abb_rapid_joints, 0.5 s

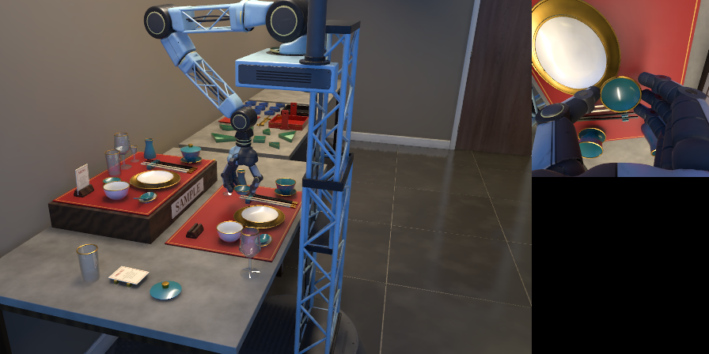R joints 8 88 -4 141 -5 -50 6, 246 -53 107, 2 -1 -100, 98 -19 2, 66, tips 0 -45 176, 30 37 177, 0 45 178, -30 36 177. Torso joints 904. Base. Camera -301 1575 826, 25 -90 -37, -96 -27 2
MoveAbsJ [8.0,87.6,-4.0,140.7,-5.0,-49.8,6.0], vmax, fine, tool0;
g_MoveTo 66.2;
Set_thumb [0.0,-44.7,175.5];
Set_index [30.3,36.7,177.0];
Set_middle [0.0,44.8,178.2];
Set_ring [-30.3,36.4,177.1];
Set_torso [903.9];
Set_base [0.0,0.0,0.0];

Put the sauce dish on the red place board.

MoveAbsJ [-2.3,88.1,9.0,132.7,13.6,-42.9,12.0], vmax, fine, tool0;
g_MoveTo 51.6;
Set_thumb [0.0,-39.2,174.7];
Set_index [30.3,36.8,177.0];
Set_middle [0.0,38.0,177.4];
Set_ring [-30.3,36.5,177.0];
